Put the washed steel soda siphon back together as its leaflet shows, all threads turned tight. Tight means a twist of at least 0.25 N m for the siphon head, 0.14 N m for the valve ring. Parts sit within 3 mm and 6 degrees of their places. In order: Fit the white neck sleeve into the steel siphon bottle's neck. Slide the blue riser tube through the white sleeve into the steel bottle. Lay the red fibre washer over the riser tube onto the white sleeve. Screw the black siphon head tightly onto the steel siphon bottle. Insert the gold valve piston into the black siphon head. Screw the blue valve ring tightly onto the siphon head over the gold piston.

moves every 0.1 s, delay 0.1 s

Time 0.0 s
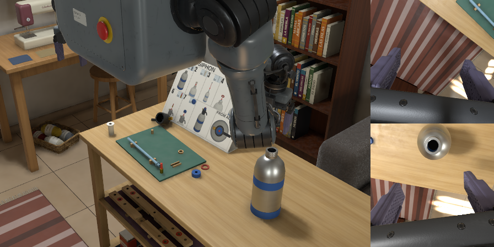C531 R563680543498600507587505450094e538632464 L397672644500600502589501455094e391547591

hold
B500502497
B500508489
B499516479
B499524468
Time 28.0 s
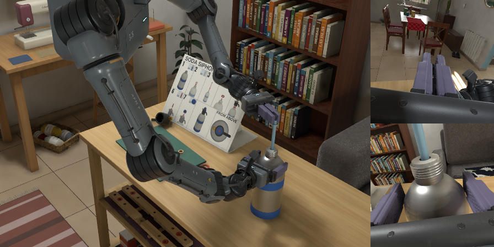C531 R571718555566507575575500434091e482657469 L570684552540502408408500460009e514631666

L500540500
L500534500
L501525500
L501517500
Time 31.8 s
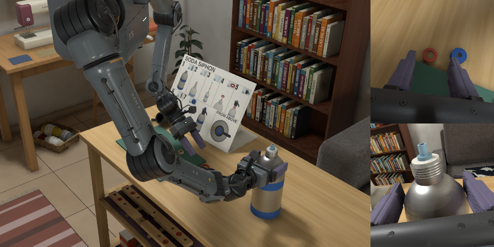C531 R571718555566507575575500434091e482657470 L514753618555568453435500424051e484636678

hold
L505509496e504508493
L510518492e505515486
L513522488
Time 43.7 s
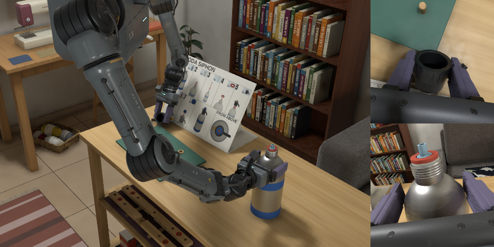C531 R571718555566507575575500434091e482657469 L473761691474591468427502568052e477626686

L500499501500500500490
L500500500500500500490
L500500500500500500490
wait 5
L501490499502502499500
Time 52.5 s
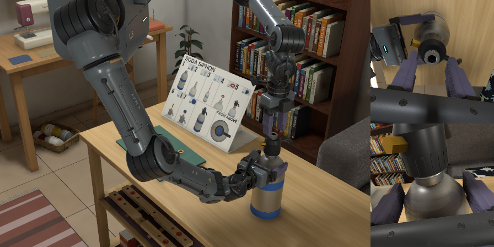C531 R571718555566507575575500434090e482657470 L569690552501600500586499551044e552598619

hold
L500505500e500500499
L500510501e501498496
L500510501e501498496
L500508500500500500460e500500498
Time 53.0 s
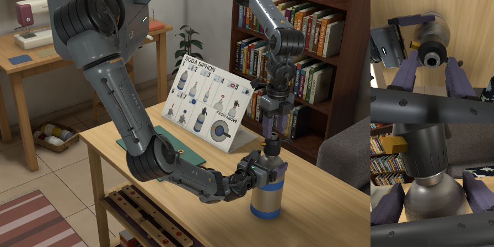C531 R571718555566507575575500434090e482657470 L569693553501600500586499551044e552598618

L499505500500500500460e500500499
L499502500500500500460e500500500
L500500500e500500500
L500500500500500501463e500499500
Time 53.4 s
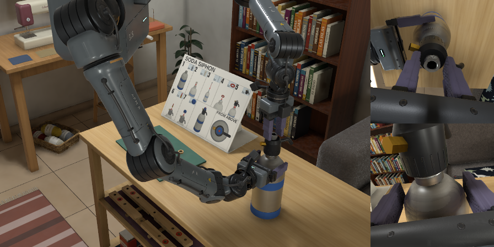C531 R571718555566507575575500434090e482657470 L569695553501600500586499551023e552598618

hold
L500500500500503500500
L500501500500517500500
L500501500500532500500
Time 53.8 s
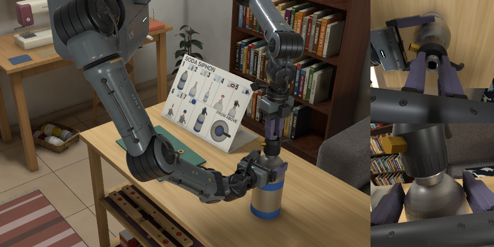C531 R571718555566507575575500434090e482657470 L569695553500600500591500542023e552597617

L500501499500544500500
L500501499500552500500e502486495
L500501500500554500500
L500501500500555500500
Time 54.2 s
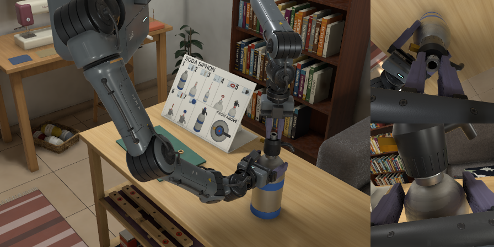C531 R571718555566507575575500434090e482658469 L569695553500600500598500479023e553593616

L499501500501555500500e501485492
L499501500501554500500
L499501500501555501500
L499501500501555501500e501485489
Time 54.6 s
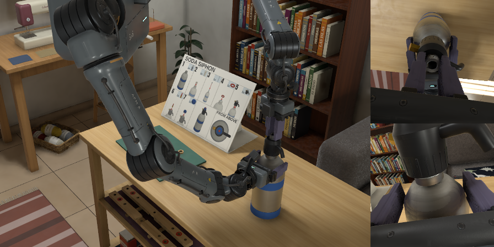C531 R571718555566507575575500434090e482657470 L570695553501600500541500409023e553586613

L499501500501554500500
L499501500501554500500
L499501500501555500500
L499501501501555500500e499493492
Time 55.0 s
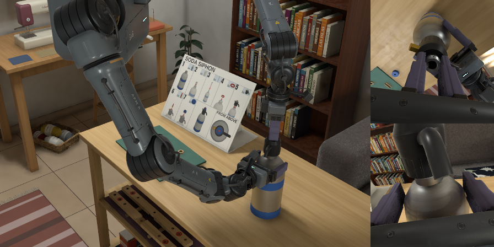C531 R571718555566507575575500434090e482657469 L569695552500600500460500408023e553579609

L499501501501554500500e500498498
L499501501501555500500e500502499
L500501501501555500500e500500498
L500501501501554500500e500502499
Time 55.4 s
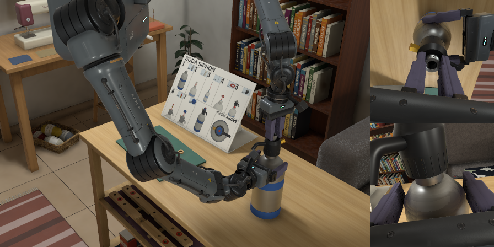C531 R571718555566507575575500434090e482657470 L569695552500600500405500468023e553579608

L500501501501554500500e500503499
L500501501501555500500e500499498
L500501501501555500500e500500498
L500501501501553499500
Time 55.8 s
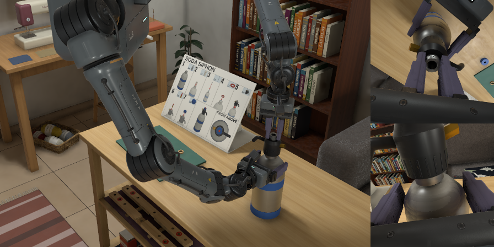C531 R571718555566507575575500434090e482658469 L569695552500600500408500540023e553579608

L500501501500548500500
L501501501500540500517
L500501501500524500500
L501501501500510499500
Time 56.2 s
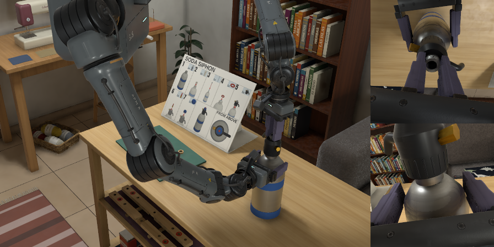C531 R571718555566507575575500434090e482658469 L569695552500600500454500589023e552575605

L500501501500503499500
L500500499500501500500
hold
hold
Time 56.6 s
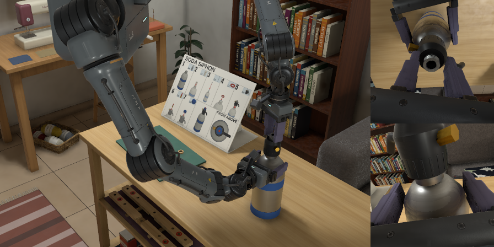C531 R571718555566507575575500434090e482658469 L569695553500600500457500590040e552575605

hold
hold
L500500500500483500500
L500500500500465500500
L500500500500453500500
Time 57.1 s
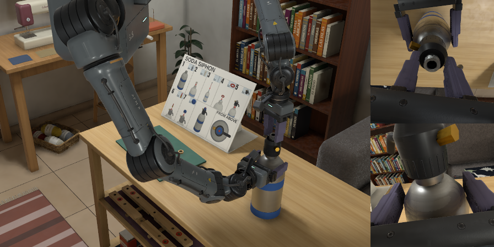C531 R571718555566507575575500434090e482658469 L569695553500600500435500576040e553577607

L501500500500446500500
L500500500500443500500
L500500500500443499500
L500500500500443499500
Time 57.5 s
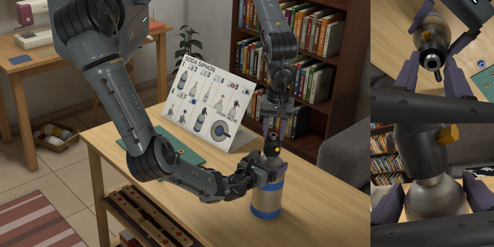C531 R571718555566507575575500434090e482658469 L569695553500600500401500513040e553583611

L500501500500442500500
L500501499500442500500
L500500500500443500500e499513505
L500500500500443500500
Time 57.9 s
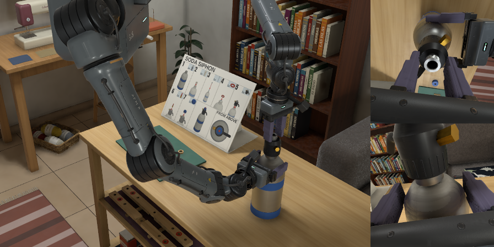C531 R571718555566507575575500434090e482657469 L569695553500600500435500424040e553592615

L500500500500442500500
L500500500500442500500
L500500500500443499500
L500501500500443500500e499507501
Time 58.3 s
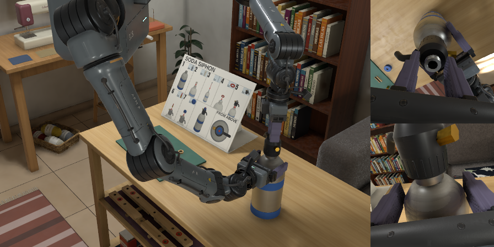C531 R571718555566507575575500434090e482657470 L569695553500600500506500400040e552597617

L499500499500442500500e500501499
L500499499500442500500e500500500
L500500500500443500500e500501500
L500500500500443500500e500500500
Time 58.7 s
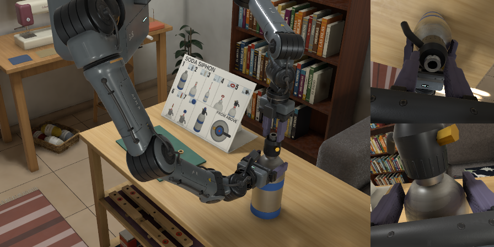C531 R571718555566507575575500434090e482658469 L569695553500600500587500450040e552599618

L500500500500443500500e500500499
L500500500500442500500e500499500
L500500500500444500500e500501500
L500500499500450500500e500501499
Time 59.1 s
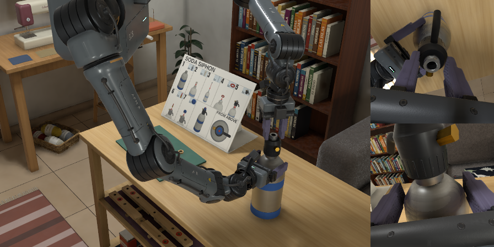C531 R571718555566507575575500434090e482657469 L569695553500600500594500534040e552599618

L500500500500459500460e501496498
L500500500500477500500
L500500500500493500500
hold
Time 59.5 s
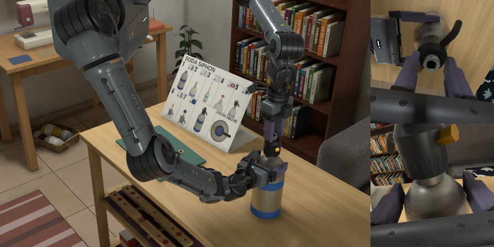C531 R571718555566507575575500434090e482657469 L569695553500600500574500567039e552598617

hold
hold
L500500500500503500500
L500500500500517500500
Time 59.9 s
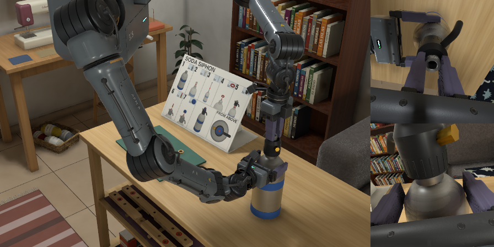C531 R571718555566507575575500434090e482657469 L569695553500600500575500567023e552598617

L500500500500533500500
L500500500500545500500
L500500500500553500500e502485496
L500500500500556500500
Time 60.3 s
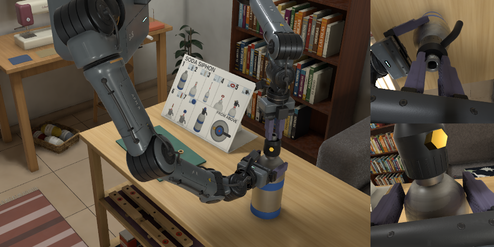C531 R571718555566507575575500434090e482657469 L569695553500600500600500508023e553594616

L500501500500557500500
L500501500500558500500e501482493
L500500500501557500500
L500500500501557500500
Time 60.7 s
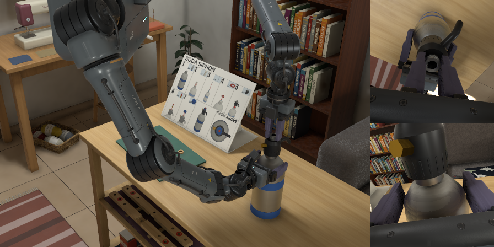C531 R571718555566507575575500434090e482658469 L569695552500600500577500436023e553589614

L500500500500557500500
L500500500501557500500e500484489
L500500500501557500500
L500500501501558500500e500490494
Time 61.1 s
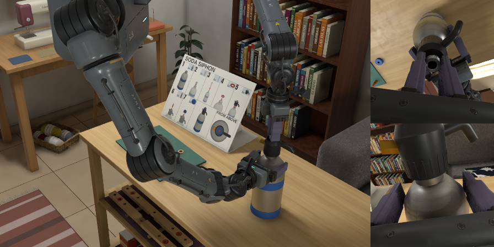C531 R571718555566507575575500434090e482658469 L569696552500600500501500400023e553582610

L499500501501557500500e500497498
L500500501501557500500e500497498
L500500501501557500500e500497498
L500500501501557500500e500500499
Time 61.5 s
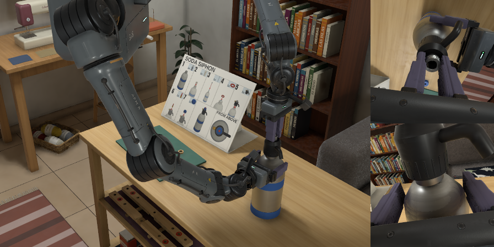C531 R571718555566507575575500434090e482657470 L569696552500600500424500435023e553579608

L500500500501558500500e500500498
L500500500501557500500e500500498
L500500501501557500500e500502499
L500500501500557500500e500499500
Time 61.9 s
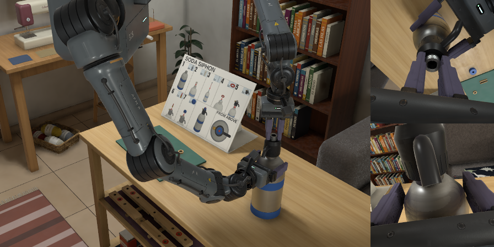C531 R571718555566507575575500434090e482657470 L569696552500600500404500527023e553580608

L500500501500556500500e500496499
L500500500501550500500
L500500500501541500517
L500500501500525500500
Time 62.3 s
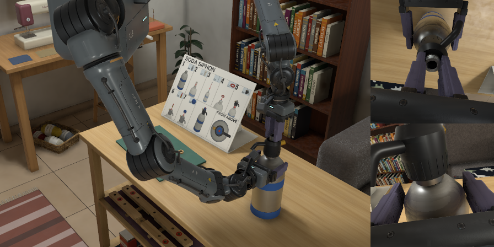C531 R571718555566507575575500434090e482657470 L569696552500600500442500582023e553578607

L500500501500510500500
L500500500500503500500
hold
hold
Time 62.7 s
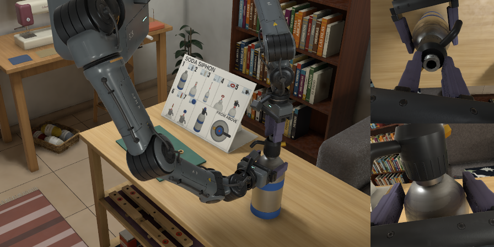C531 R571718555566507575575500434090e482657470 L569696553500600500457500590040e553576606

hold
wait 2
L500500500500483500500
L500500500500465500500
L500501500500454500500
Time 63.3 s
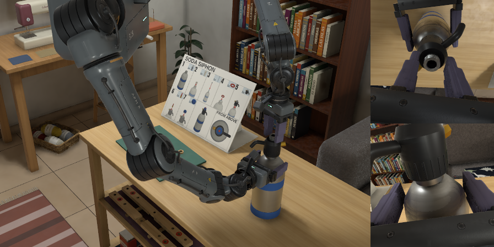C531 R571718555566507575575500434090e482657470 L569696553500600500441500581040e553577606

L500501500500446500500
L499500500500443500500
L500500500500443500500
L500500499500443500500
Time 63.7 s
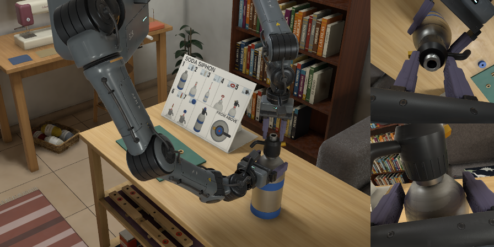C531 R571718555566507575575500434090e482657470 L569696553500600500400500502040e553586612

L500500500500442500500
L500500500500443500500
L500501500500443500500
L500500499500443500500e499513503
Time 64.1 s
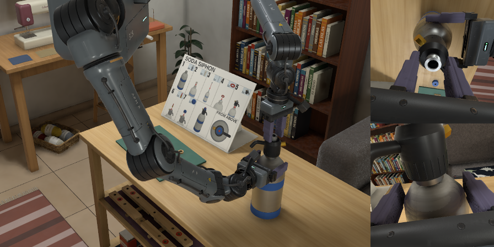C531 R571718555566507575575500434090e482657470 L569696553500600500427500432040e553591615

L500500500501442499500
L500500500501442499500
L499501500500443500500
L500500500500443500500e499505501
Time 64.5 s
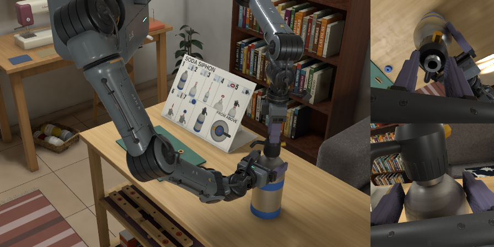C531 R571718555566507575575500434090e482657469 L569696553500600500517500401040e552599618

L500500500500443500500e500501500
L500500499500442499500e500499500
L499500500500442500500e500500500
L500499499500443500500e500499500
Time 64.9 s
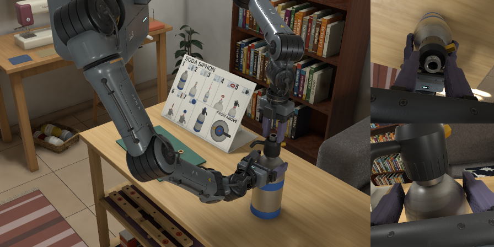C531 R571718555566507575575500434090e482657469 L569696553500600500587500450040e552599618

L500500500500443500500e500501500
L500500500500442500500e500499500
L500500500500443500500
L500500500500450500500e500499500
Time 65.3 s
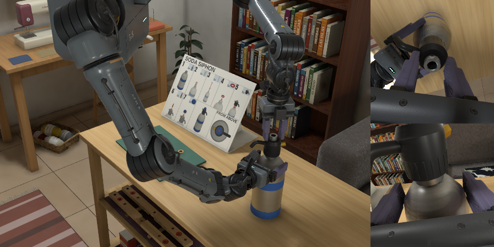C531 R571718555566507575575500434090e482657469 L569696553500600500597500524040e552599618

L499501500500460500460e501496499
L501500500500477499500
L500500500
L500500500500499500500
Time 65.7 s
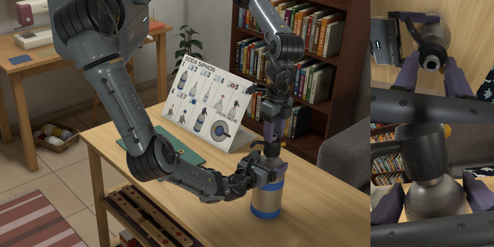C531 R571718555566507575575500434090e482657469 L569696553500600501574499567040e552599618

hold
hold
hold
hold
L500500500500503500500
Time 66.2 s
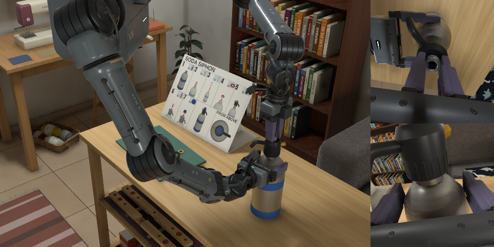C531 R571718555566507575575500434090e482657469 L569696553500600500574500567023e552600618

L500500500500517500500
L500500500500533500500
L500500500500546500500e502488497
L500500500500553500500
